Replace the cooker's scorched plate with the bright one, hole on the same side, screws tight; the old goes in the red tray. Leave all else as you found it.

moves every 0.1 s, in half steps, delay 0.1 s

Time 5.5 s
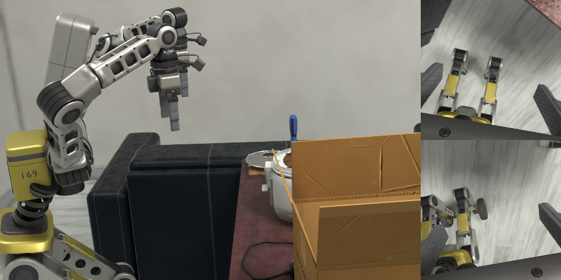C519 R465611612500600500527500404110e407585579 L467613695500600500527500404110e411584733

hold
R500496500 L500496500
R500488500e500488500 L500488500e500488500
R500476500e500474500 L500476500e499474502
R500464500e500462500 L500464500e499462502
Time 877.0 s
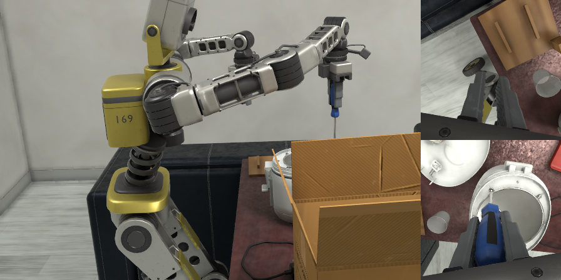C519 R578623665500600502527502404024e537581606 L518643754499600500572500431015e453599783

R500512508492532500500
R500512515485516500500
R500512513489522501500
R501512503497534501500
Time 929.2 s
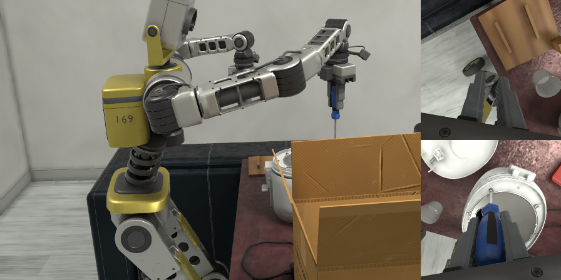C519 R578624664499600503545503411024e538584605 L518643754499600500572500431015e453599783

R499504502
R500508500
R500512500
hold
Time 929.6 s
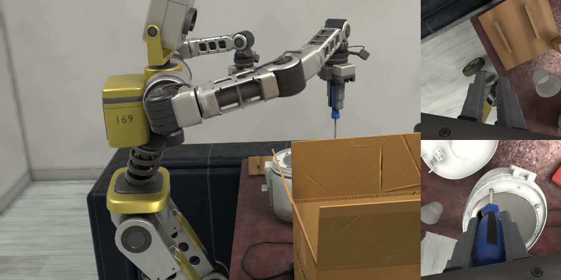C519 R578624664500600503545503411024e538584605 L518643754499600500572500431015e453599783

hold
R502512501499516502500
R502512501499528502500
R501514509492522500500
R499514516485514500500
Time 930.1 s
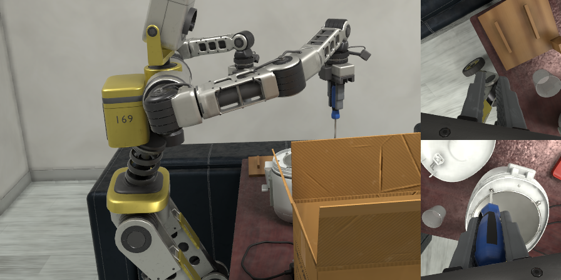C519 R578624664500600503536503407024e537584605 L518643754499600500572500431015e453599783

R500514513488528498500
R501514503498550499500
R501512490509566499500
R501512484513576500500
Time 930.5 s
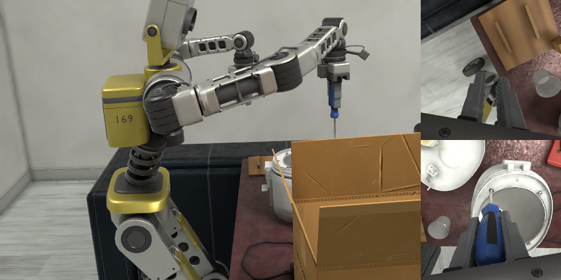C519 R578624666500600496514496401024e536583611 L518643754499600500572500431015e453599783

R502514488509592499500
R499514496502606501500
R499514502498612499500
R499514502498612499500
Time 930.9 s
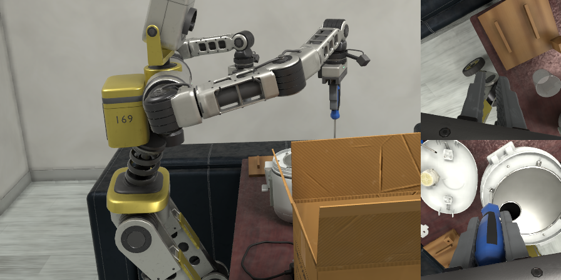C519 R578624664501600502452503412024e537584605 L518643754499600500572500431015e453599783

R499514502500614500500e498492499
R499514502500614500500
R499514502500614500500
R501514503500614500500
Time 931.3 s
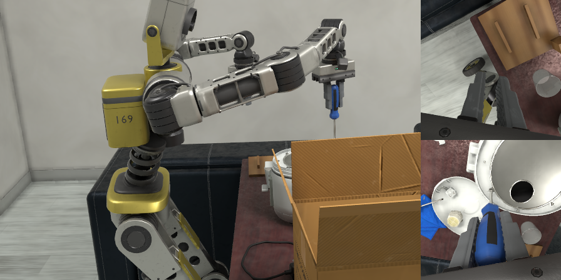C519 R577624665502600500401502485024e537581605 L518643754499600500572500431015e453599783

R501514503500614500500
R501514503498614499500
R501514503498612499500
R503514503498612499500
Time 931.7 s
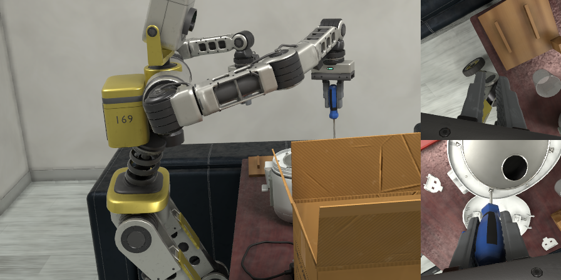C519 R577624665502600498416502554024e536580607 L518643754499600500572500431015e453599783

R504514501500614500500
R504514501500612500500
R504514501498600499500
R504514501498580499500
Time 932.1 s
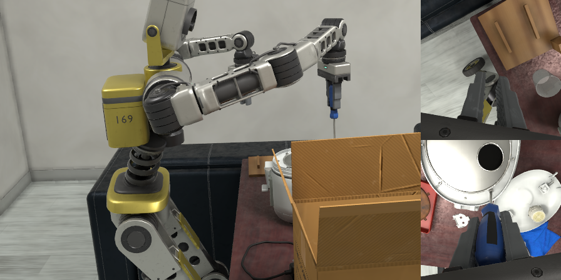C519 R577624666500600498491502600024e536579609 L518643754499600500572500431015e453599783

R502514501500548500500
R503514499500520500500
hold
hold
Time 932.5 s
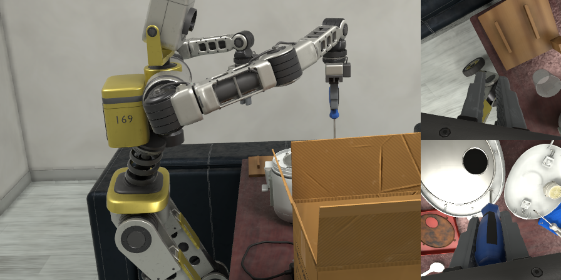C519 R577624666500600497519503598024e536579610 L518643754499600500572500431015e453599783

R502506501499490502500
R502500501499476502500
R501498498499450502500
R501498498501424503500
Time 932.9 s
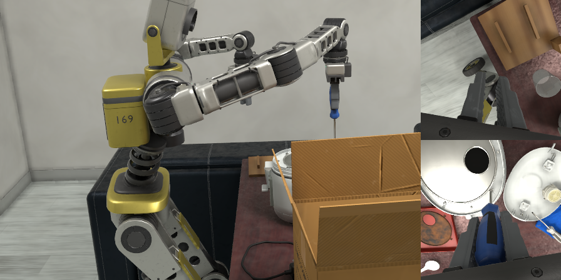C519 R578624666499600497510503599024e536579610 L518643754499600500572500431015e453599783

R501498498503402503500
R501500496504388501500
R501500496504382501500
R501500496504382501500
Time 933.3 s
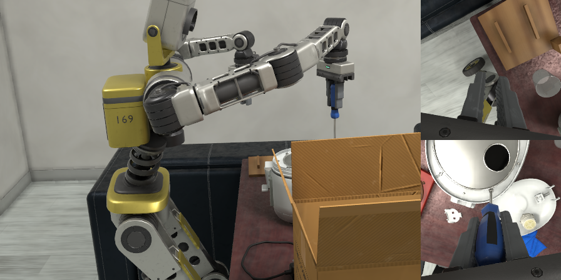C519 R578624665499600498445501584024e536580609 L518643754499600500572500431015e453599783

R501500498504382501500
R501500498504382501500
R501500496502382501500
R501500496503382499500
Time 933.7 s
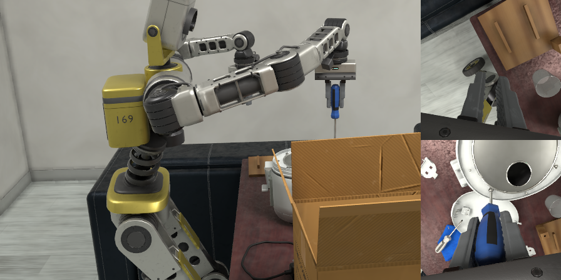C519 R578624665499600500400499500024e537582607 L518643754499600500572500431015e453599783

R501500498504382499500
R501500498504382499500
R500500500503382499500
R500500500501382496500
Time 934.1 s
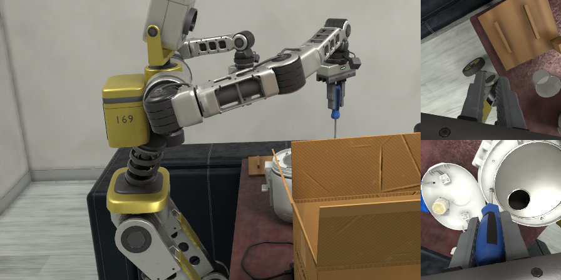C519 R578624664499600502428501431024e537583606 L518643754499600500572500431015e453599783

R500500500501382496500
R500500500503384497500
R500500500501398498500
R500502500501418498500
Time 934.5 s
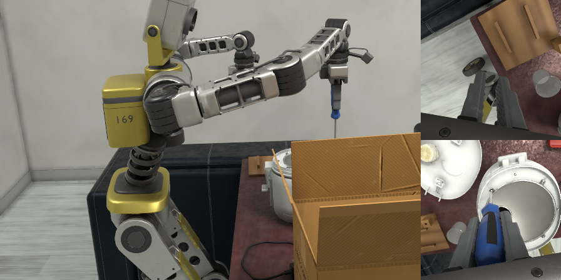C519 R578624664499600503507503400024e537584605 L518643754499600500572500431015e453599783

R499504502501452498500
R500506500500482500500
R500508500
R500512500
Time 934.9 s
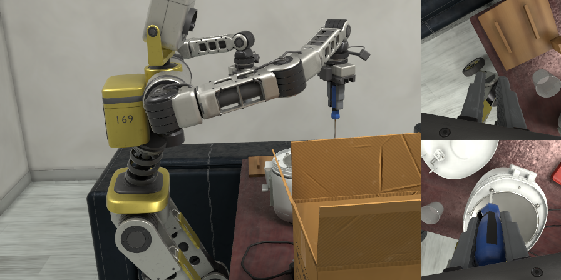C519 R578624664499600503545503411024e538584605 L518643754499600500572500431015e453599783

hold
hold
R503514499499530502500
R502514501497556501500
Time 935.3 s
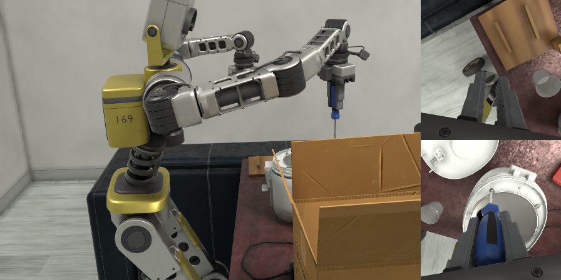C519 R578624664499600503545503411024e538584605 L518643754499600500572500431015e453599783

R500514508492544500500
R500514515485520500500
R500514513487516500500
R501514503496526501500
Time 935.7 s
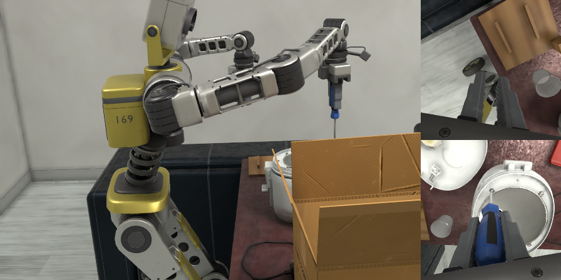C519 R578624666500600498519498402024e537583609 L518643754499600500572500431015e453599783

R501514490508546500500
R499514483513568500500
R500514487509590499500
R499514497502606501500
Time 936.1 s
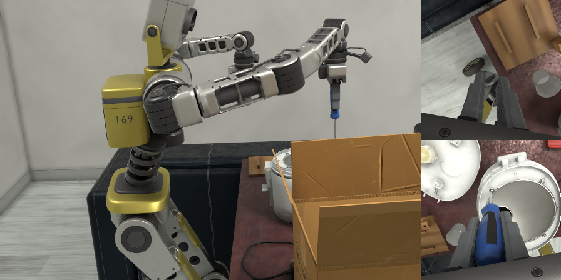C519 R578624665501600501488502401024e537584606 L518643754499600500572500431015e453599783

R499514502497612501500
R497514501497614501500
R497514501500614500500
R497514501500614500500
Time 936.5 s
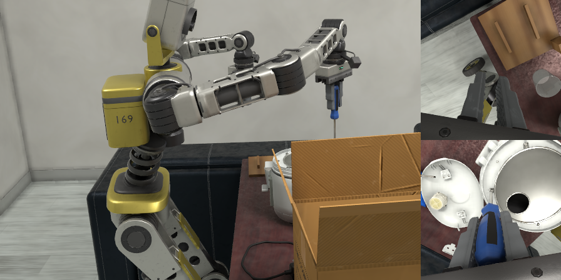C519 R577624665502600501415502447024e537583605 L518643754499600500572500431015e453599783

R499514502499614502500
R499514502499614502500
R499514502500614500500
R501514503500614500500
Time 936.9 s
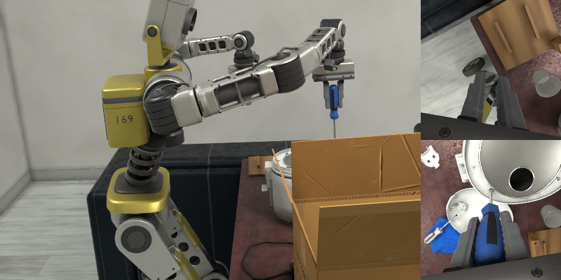C519 R577624665503600499403503525024e537582606 L518643754499600500572500431015e453599783

R501514504499614502500
R503514505499614502500
R501514503498614499500
R501514503500612500500e498494506
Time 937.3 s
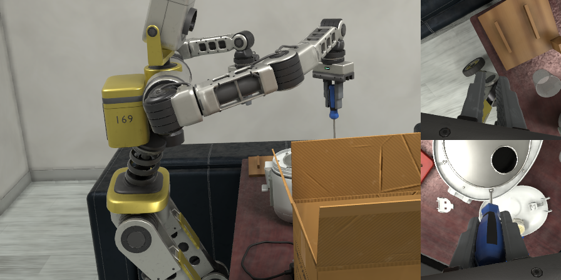C519 R577624665501600498444503583024e536581608 L518643754499600500572500431015e453599783

R504514501500600500500
R504514501499582502500
R502514501499550502500
hold
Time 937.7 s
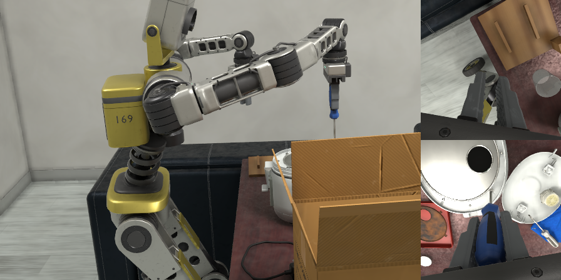C519 R577624666499600497511503599024e536580609 L518643754499600500572500431015e453599783

hold
hold
R500506500499492502500
R500500500499476502500
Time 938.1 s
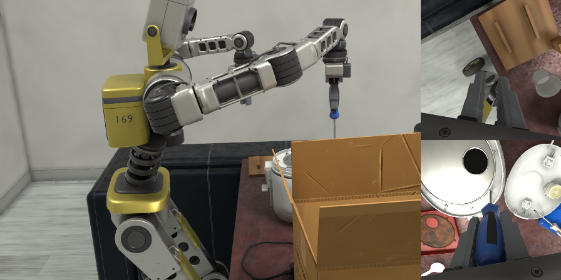C519 R577624666499600497519503598024e536579610 L518643754499600500572500431015e453599783

R500498500499450502500
R501498498501424503500
R501498498503402503500
R501500496503390503500
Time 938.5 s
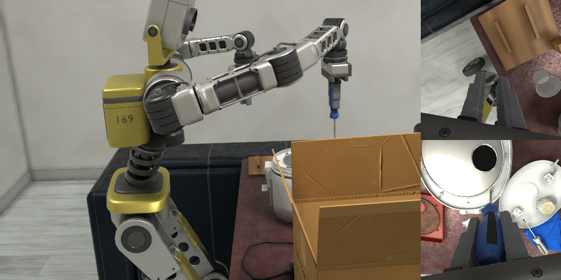C519 R577624666499600497483503599024e536580610 L518643754499600500572500431015e453599783

R501500496504384501500
R501500496504382501500
R501500498504382501500
R503500497504382501500
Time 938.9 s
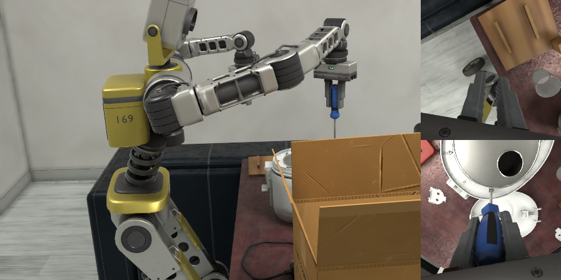C519 R578624665499600499415500553024e536581608 L518643754499600500572500431015e453599783

R503500497504382499500
R501500496503382499500
R501500498503380499500
R500500500503380499500
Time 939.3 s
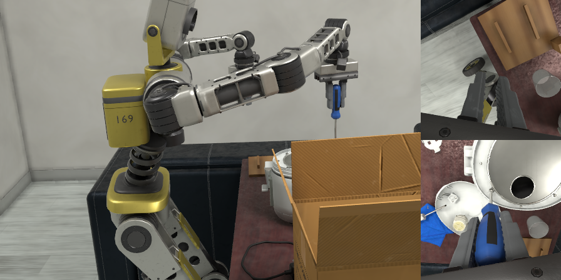C519 R578624664500600501405500468024e537582606 L518643754499600500572500431015e453599783

R501500498503382499500
R501500498503382499500
R500500500503382497500
R500500500501386496500
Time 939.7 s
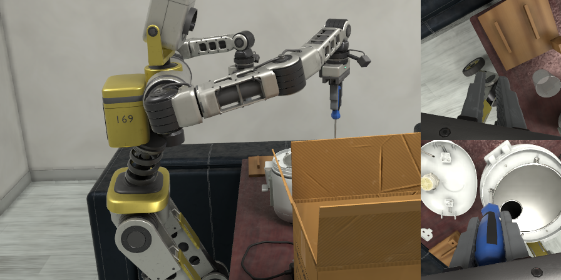C519 R578624664499600502464502407024e537584605 L518643754499600500572500431015e453599783

R500500500501398498500
R499502502501416498500
R499504502501450498500
R500506500
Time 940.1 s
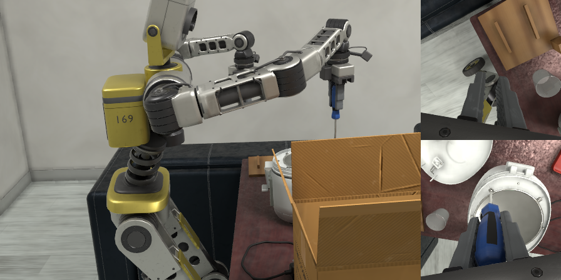C519 R578624664499600503538503407024e538584605 L518643754499600500572500431015e453599783

R500508500
R500512500
hold
hold
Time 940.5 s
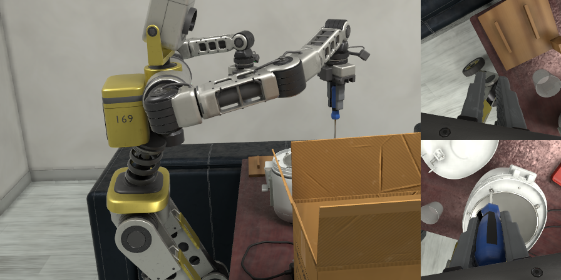C519 R578624664500600503545503411024e538585605 L518643754499600500572500431015e453599783

R503512499499526502500
R502514501497546501500
R501514509492536500500
R500514515485518500500
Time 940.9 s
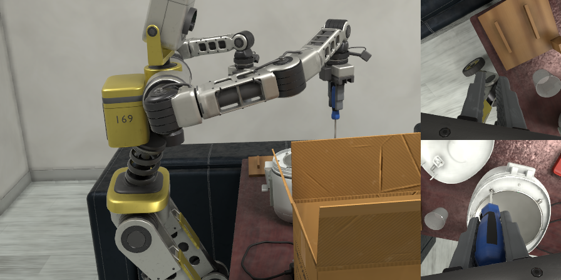C519 R578624664500600503530503405024e538584605 L518643754499600500572500431015e453599783

R500514513487520500500
R499512502496534499500
R501512490506554500500
R502512482513572500500
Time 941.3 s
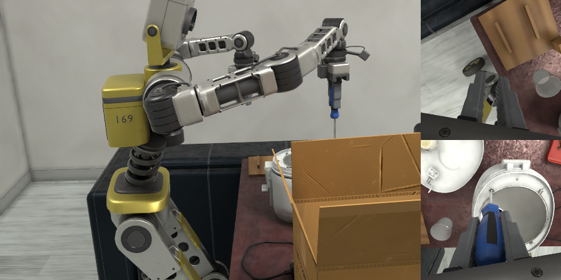C519 R578624666500600496512496401024e537583611 L518643754499600500572500431015e453599783

R500514487509590499500
R499514497502604501500
R499514502497610501500
R499514502497612501500
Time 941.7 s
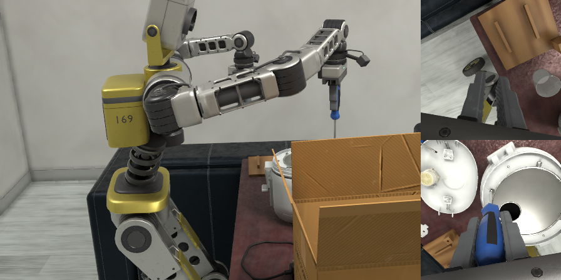C519 R578624664501600502444502417024e537583605 L518643754499600500572500431015e453599783

R497514501500612500500
R497514501500612500500
R499514502500612500500
R501514503498612499500
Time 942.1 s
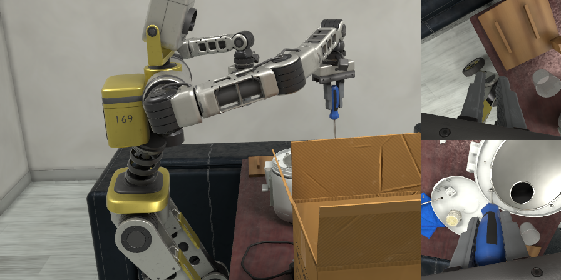C519 R577624664502600500402502483024e537583605 L518643754499600500572500431015e453599783

R501514503498612499500
R501514503500612500500
R501514503500614500500
R503514503498614499500
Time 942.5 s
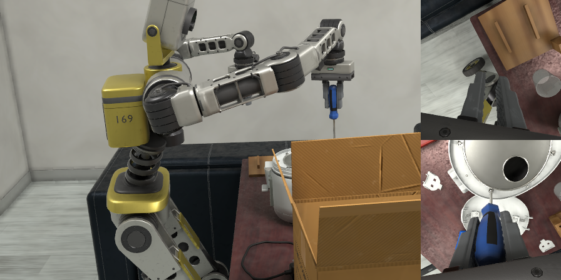C519 R577624665502600499414502551024e537582606 L518643754499600500572500431015e453599783

R503514503498612499500
R504514501498612499500
R504514501500612500500
R504514501498612499500
